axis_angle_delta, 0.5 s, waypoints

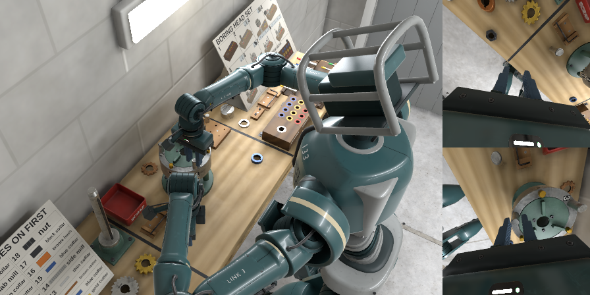R 446 47 184, 0 0 -100, 100 0 0, 23. L 313 270 199, 0 0 -100, 52 -85 0, 30. Base. Camera -70 725 1219, 35 -55 -76, -85 -53 0

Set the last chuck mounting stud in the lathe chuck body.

right position: 0.6 -2.2 5.8; rotation: -0.27 -0.01 0.96 30.2; gripper: 2.8
left position: 0.0 0.0 0.0
base: 0.0 0.0 0.0
